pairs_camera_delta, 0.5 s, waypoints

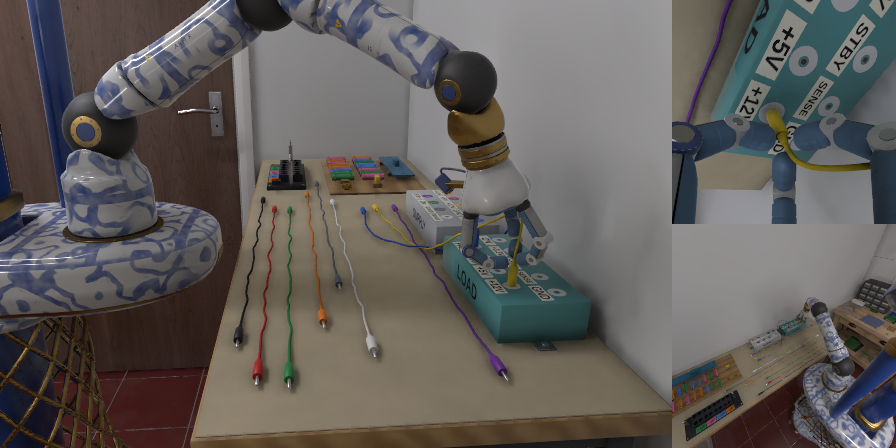R 242 52 725, 34 88 32, 94 -35 -4, 15, tips 0 -15 133, 14 8 133, -13 8 132. Base. Camera 1215, 0 -95 -31

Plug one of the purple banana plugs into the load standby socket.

position x=-98 y=-105 z=-42 grip=+13 thumb thumb_x=+0 thumb_y=-6 thumb_z=-1 index index_x=+5 index_y=+2 index_z=-1 middle middle_x=-5 middle_y=+3 middle_z=+0 | base forward=+0 left=+0 turn_left=+0.0
